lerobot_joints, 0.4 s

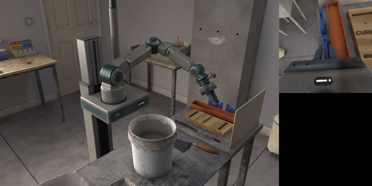R joints -95 71 -73 101 -108 -28 2, 547 394 899, 67 -2 -74, -3 -100 0, 22. Torso joints 510. Base. Camera 1146 -819 1567, -65 63 -42, 70 71 -2
{"j1.pos": -95.0, "j2.pos": 71.2, "j3.pos": -73.0, "j4.pos": 101.3, "j5.pos": -107.6, "j6.pos": -28.4, "j7.pos": 2.4, "grip.pos": 20, "t1.pos": 509.9, "forward.pos": 0.0, "left.pos": 0.0, "turn_left.pos": 0.0}

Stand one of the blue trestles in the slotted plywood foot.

{"j1.pos": -94.5, "j2.pos": 71.5, "j3.pos": -72.1, "j4.pos": 101.1, "j5.pos": -106.9, "j6.pos": -27.7, "j7.pos": 1.9, "grip.pos": 20, "t1.pos": 509.9, "forward.pos": 0.0, "left.pos": 0.0, "turn_left.pos": 0.0}
